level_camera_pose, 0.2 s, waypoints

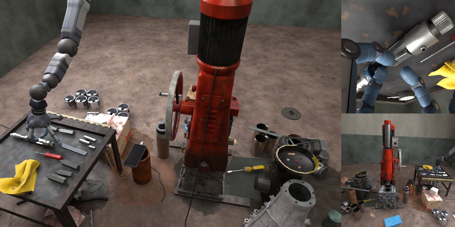R -641 877 818, -20 94 -27, -26 -32 -91, 17, tips 0 -17 132, 115 0 129, 0 16 132, -33 0 147. Base. Camera 907, 0 65 76, 100 0 0
R340719454480594473474468409017t500500500i500500500m500500500r500500500 B500500500

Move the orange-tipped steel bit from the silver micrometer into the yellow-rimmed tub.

R340721454480594474474469409017r499500500
